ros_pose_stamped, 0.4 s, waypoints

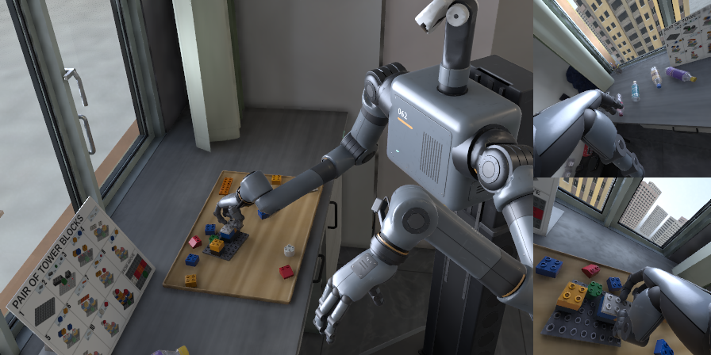R 475 -431 55, 4 -1 -100, 37 -93 2, 7, tips 17 29 106, 25 62 108, 6 44 69, -13 41 61. L 508 329 424, 0 0 -100, -100 0 0, 96, tips 17 13 122, 29 -106 123, 6 -107 125, -18 -107 121. Base. Camera 899 954 1240, -31 -76 -58, -91 42 -7
right_pose: {position: {x: 0.4752, y: -0.4314, z: 0.0545}, orientation: {x: 0.981, y: 0.191, z: 0.021, w: 0.008}}
right_gripper: {position: 0.0070}
right_thumb: {thumb_x: 0.0170, thumb_y: 0.0294, thumb_z: 0.1061}
right_index: {index_x: 0.0253, index_y: 0.0619, index_z: 0.1082}
right_middle: {middle_x: 0.0056, middle_y: 0.0439, middle_z: 0.0687}
right_ring: {ring_x: -0.0133, ring_y: 0.0412, ring_z: 0.0607}
left_pose: {position: {x: 0.5079, y: 0.3293, z: 0.4242}, orientation: {x: 0.707, y: -0.707, z: 0.002, w: 0.001}}
left_gripper: {position: 0.0960}
left_thumb: {thumb_x: 0.0169, thumb_y: 0.0127, thumb_z: 0.1219}
left_index: {index_x: 0.0291, index_y: -0.1060, index_z: 0.1235}
left_middle: {middle_x: 0.0056, middle_y: -0.1069, middle_z: 0.1246}
left_ring: {ring_x: -0.0180, ring_y: -0.1070, ring_z: 0.1210}
base: {forward: 0.0000, left: 0.0000, turn_left: 0.000}

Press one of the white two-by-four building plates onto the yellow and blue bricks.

right_pose: {position: {x: 0.4740, y: -0.4318, z: 0.0453}, orientation: {x: 0.982, y: 0.190, z: 0.012, w: 0.002}}
right_gripper: {position: 0.0049}
right_thumb: {thumb_x: 0.0170, thumb_y: 0.0302, thumb_z: 0.1059}
right_index: {index_x: 0.0253, index_y: 0.0608, index_z: 0.1080}
right_middle: {middle_x: 0.0056, middle_y: 0.0439, middle_z: 0.0677}
right_ring: {ring_x: -0.0133, ring_y: 0.0422, ring_z: 0.0605}
left_pose: {position: {x: 0.5114, y: 0.3259, z: 0.4237}, orientation: {x: 0.707, y: -0.707, z: 0.000, w: 0.001}}
base: {forward: 0.0001, left: 0.0000, turn_left: 0.000}
